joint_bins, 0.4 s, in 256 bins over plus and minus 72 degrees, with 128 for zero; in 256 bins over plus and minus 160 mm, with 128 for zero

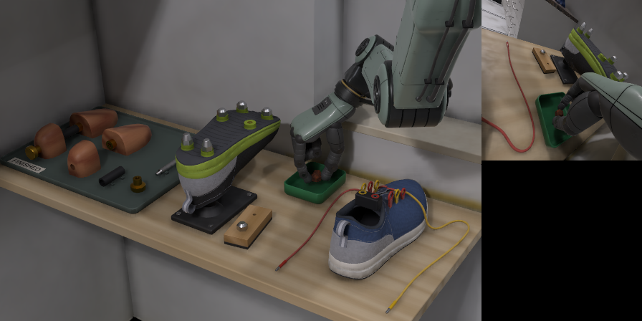R joints 59 31 53 37 -91 -101, 461 -394 834, 0 1 -100, 76 65 1, 7, tips 20 37 148, 21 73 150, 8 54 76, -14 52 67. Torso joints 754. Camera -183 850 1647, 48 -73 -49, -85 -53 -4

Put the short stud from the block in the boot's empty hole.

128 127 140 128 120 134 31 127 126 128 127 133 128 128 128 133 128 125 136 128
